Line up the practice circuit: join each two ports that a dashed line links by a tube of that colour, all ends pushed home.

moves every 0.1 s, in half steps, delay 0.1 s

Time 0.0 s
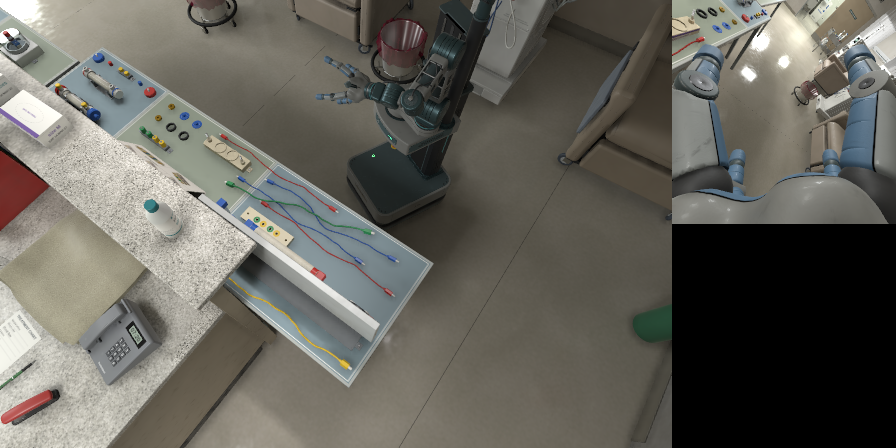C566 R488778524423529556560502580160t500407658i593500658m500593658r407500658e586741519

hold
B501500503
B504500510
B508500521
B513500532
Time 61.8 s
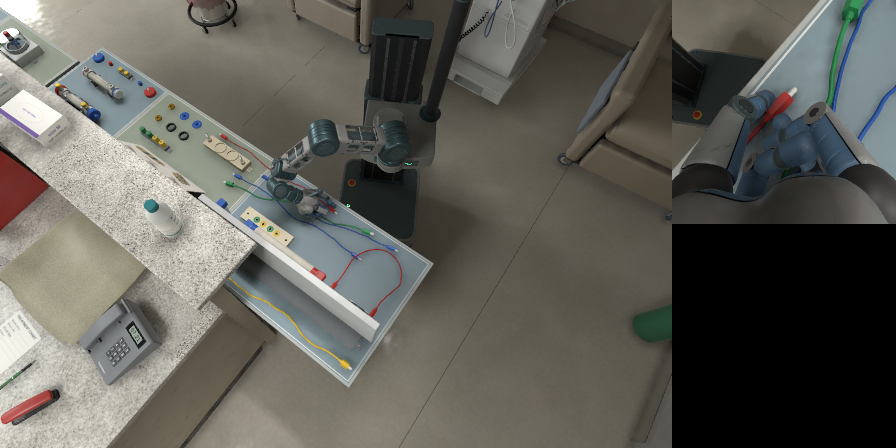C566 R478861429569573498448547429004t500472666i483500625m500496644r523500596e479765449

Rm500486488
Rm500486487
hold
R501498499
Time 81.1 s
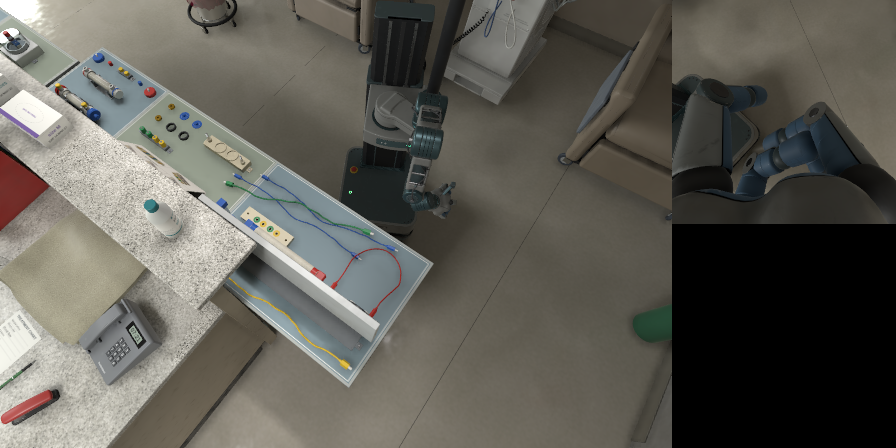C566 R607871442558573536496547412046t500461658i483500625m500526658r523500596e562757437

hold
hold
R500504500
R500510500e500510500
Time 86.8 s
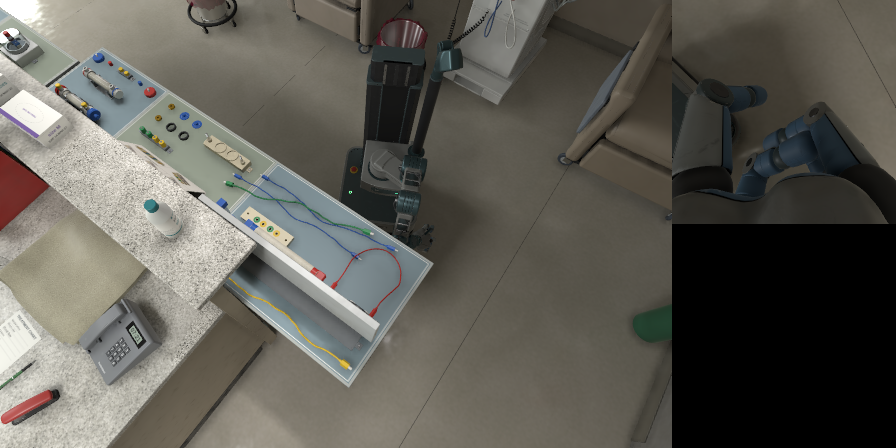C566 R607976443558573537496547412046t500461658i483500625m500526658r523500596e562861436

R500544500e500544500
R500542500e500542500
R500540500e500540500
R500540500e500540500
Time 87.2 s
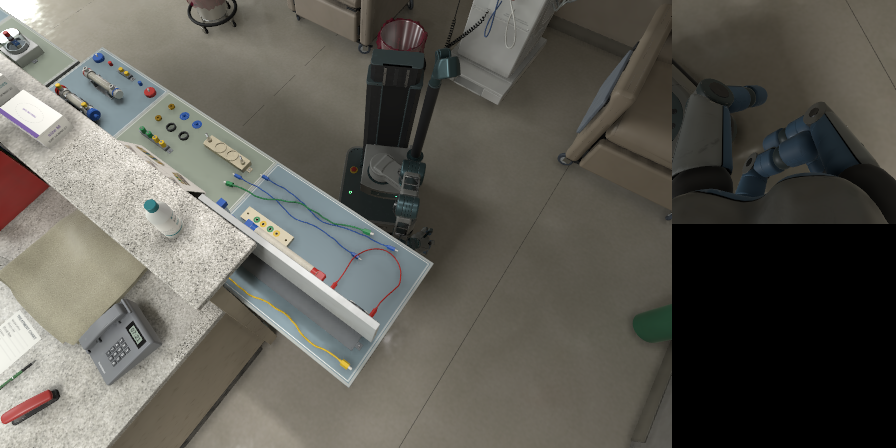C566 R607985443558573537496547412046t500461658i483500625m500526658r523500596e562870436

R500540500e500540500
R500540500e500540500
R500540500e500540500
R500540500e500540500
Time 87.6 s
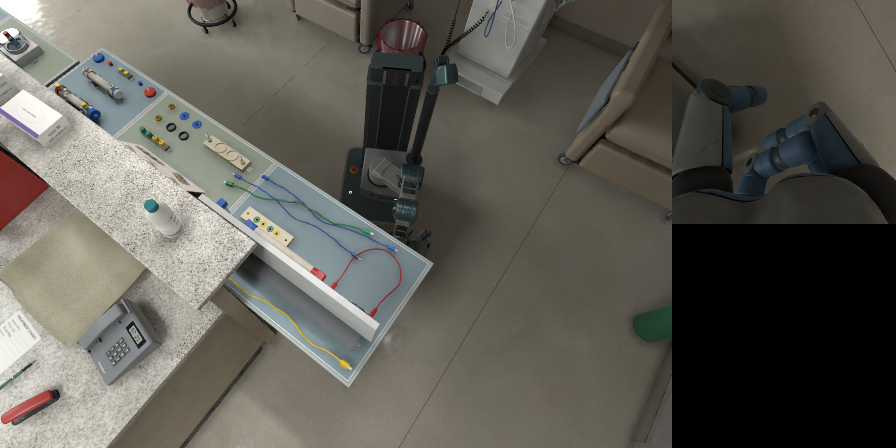C566 R607993443558573537496547412046t500461658i483500625m500526658r523500596e562879436

R500540500e500540500
R500540500e500540500
R500542500e500542500
R500540500e500542503
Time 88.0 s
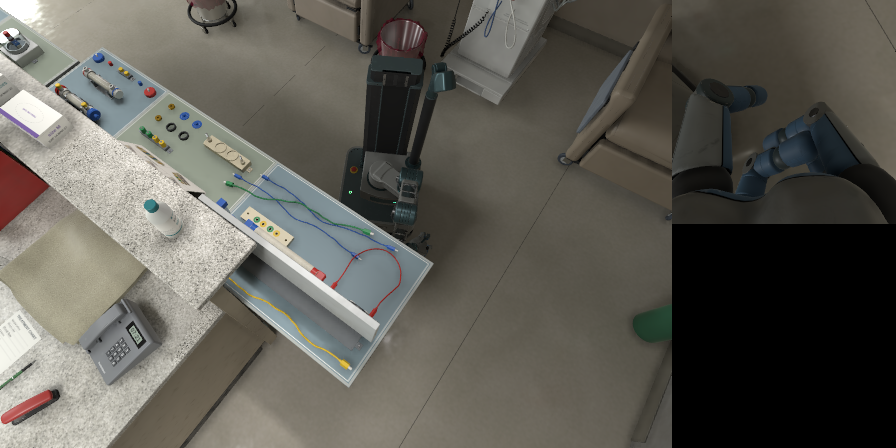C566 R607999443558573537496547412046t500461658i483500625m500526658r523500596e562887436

R500536500e500536506
R500526500e501526507
R500514500
hold
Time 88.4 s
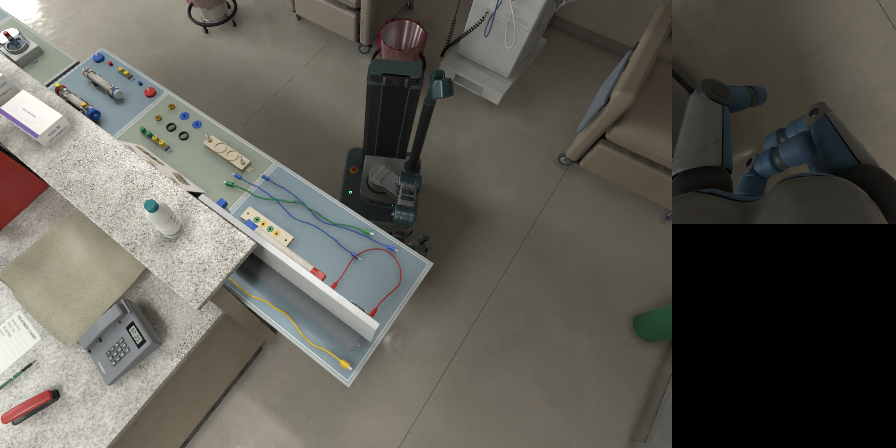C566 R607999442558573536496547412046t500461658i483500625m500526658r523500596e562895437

hold
hold
hold
R487514493
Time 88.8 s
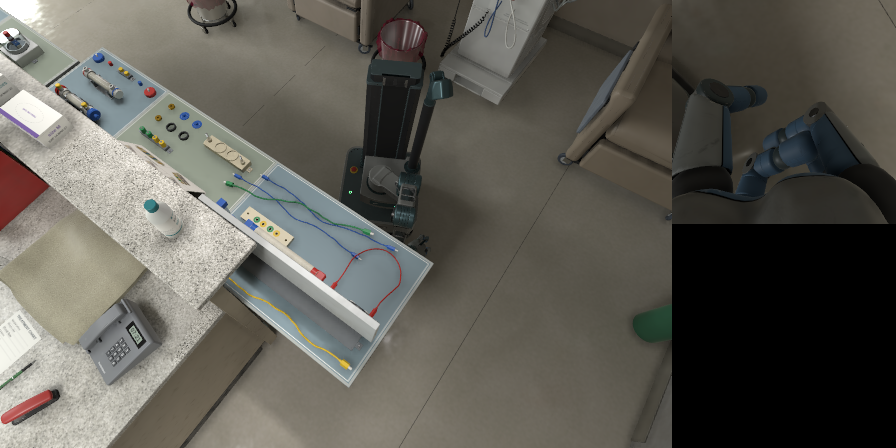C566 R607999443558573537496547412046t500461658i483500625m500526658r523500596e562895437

R474530484
R460544475500502500500
R450554470
R440566463
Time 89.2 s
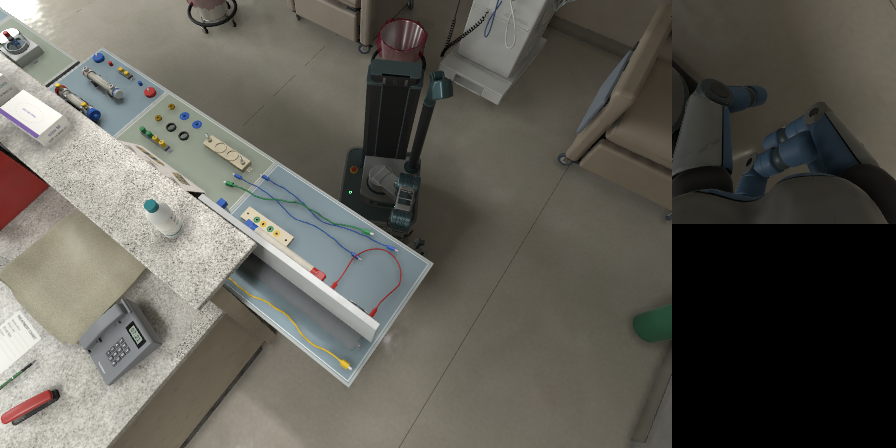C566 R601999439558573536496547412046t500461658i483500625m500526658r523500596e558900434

R436572461499502501500
R436578461
R443580466499502501500
R461578476
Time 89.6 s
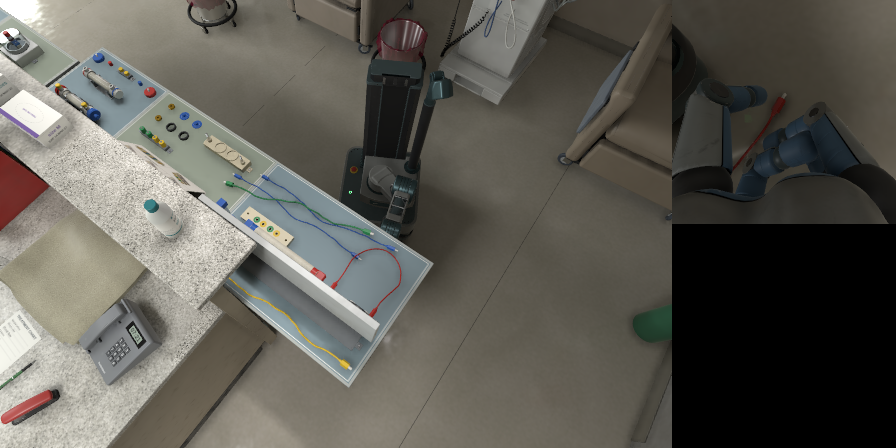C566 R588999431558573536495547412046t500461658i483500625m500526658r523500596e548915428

R479570487
R492554494
R499538499
R500520500
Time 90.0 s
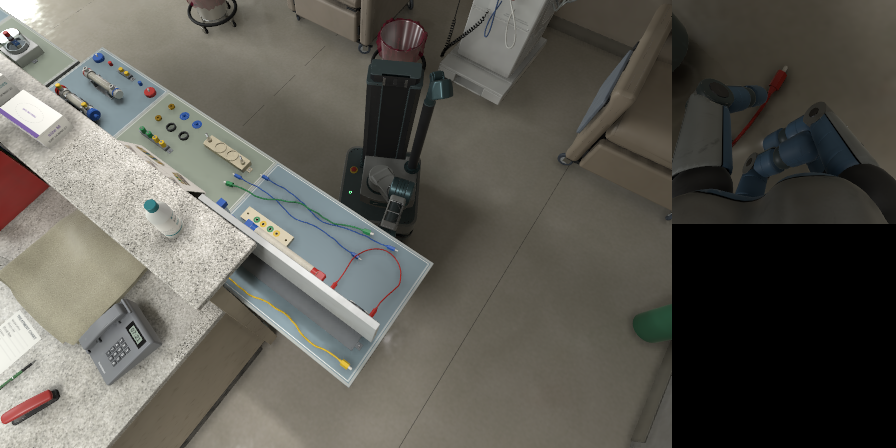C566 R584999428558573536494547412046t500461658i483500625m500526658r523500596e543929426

hold
R500500500
hold
hold
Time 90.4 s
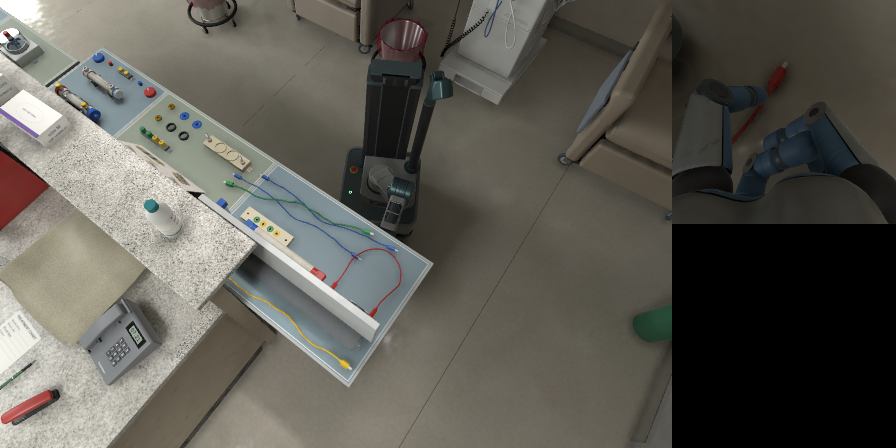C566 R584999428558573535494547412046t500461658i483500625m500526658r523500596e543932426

Rm500489500
Rm500482492
Rm500481491
Rm500481490
Rm500485492
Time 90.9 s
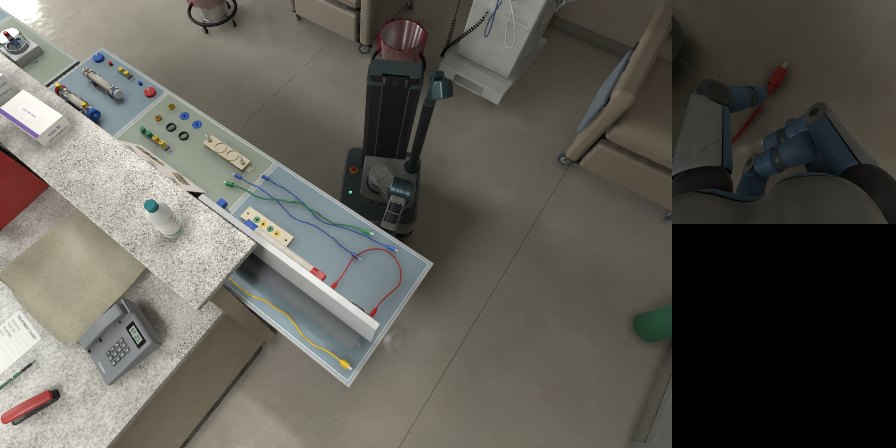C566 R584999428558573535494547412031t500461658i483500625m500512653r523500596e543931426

Rm500486493
Rm500489494
hold
hold
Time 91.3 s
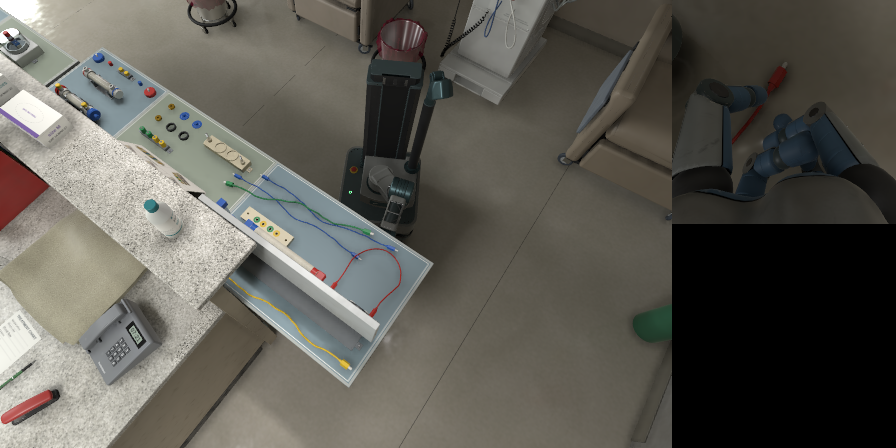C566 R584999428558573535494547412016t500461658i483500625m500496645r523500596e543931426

R503500500m500496496
R506502503
R510504505
R510504505
R510504505500498500500
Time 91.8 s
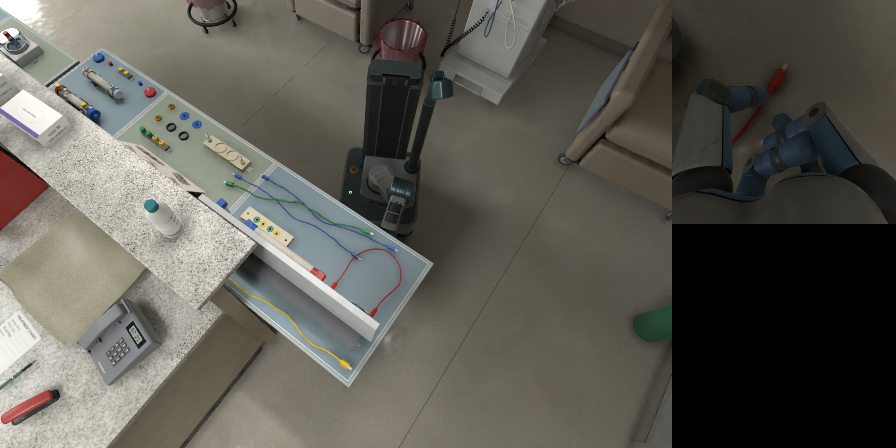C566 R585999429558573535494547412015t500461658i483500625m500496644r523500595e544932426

R511504506
R511504506e513504507
R510504505500498500500
R510504505
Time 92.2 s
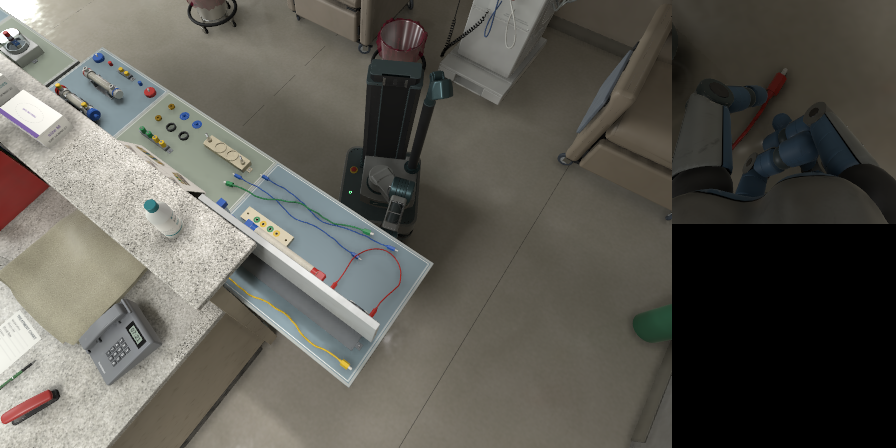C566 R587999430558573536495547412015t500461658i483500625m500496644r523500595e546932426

R510504505
R510502505501498499500
R510504505
R511504506
